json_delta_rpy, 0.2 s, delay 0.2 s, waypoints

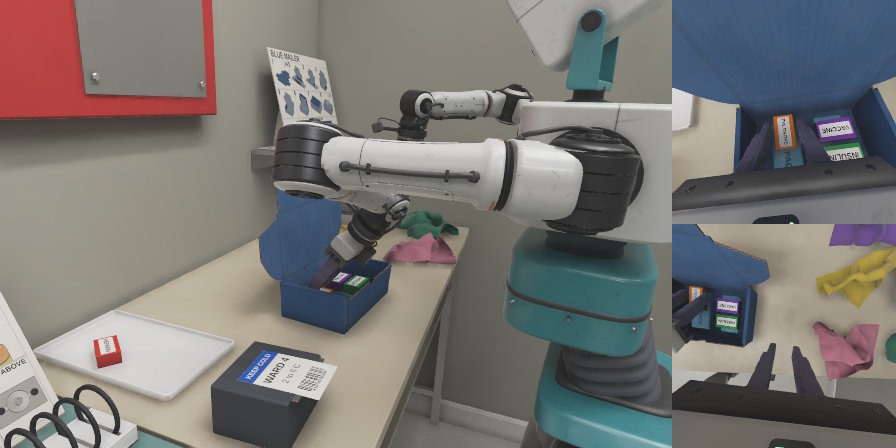R 447 -198 174, 10 1 -99, 6 -100 0, 30. L 514 61 47, 59 4 -81, 7 -100 0, 47. Base. Camera 33 784 429, 50 -83 -27, -85 -52 3

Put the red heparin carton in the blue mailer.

{"right": {"position": {"x": 0.1, "y": 0.7, "z": -0.3}, "rotation": {"roll": 0.4, "pitch": -0.1, "yaw": 0.0}}, "left": {"position": {"x": -2.4, "y": 8.2, "z": 42.4}, "rotation": {"roll": 0.0, "pitch": -0.1, "yaw": 0.0}}, "base": {"forward": -0.1, "left": 0.0, "turn_left": 0.0}}
